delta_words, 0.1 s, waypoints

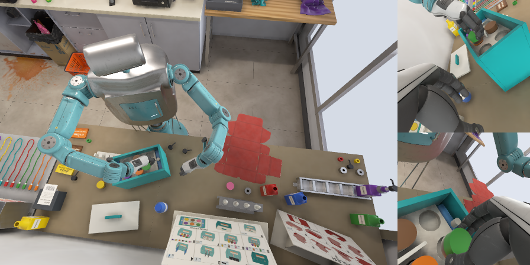R -291 965 207, 0 100 0, 81 0 58, 40, tips 15 18 124, 21 73 125, 4 74 125. L -49 943 185, 0 100 0, 92 0 40, 50, tips 15 -14 124, 21 -79 125, 4 -79 125. Base. Camera 1205, -1 93 38, 100 1 0

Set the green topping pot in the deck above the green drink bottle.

R right 13 down 29 away 1 ccw 5 close 14t500504500i500499501m500499499 L right 0 tipaway 0 open 1t500499500i500500500m500500500 B500500500
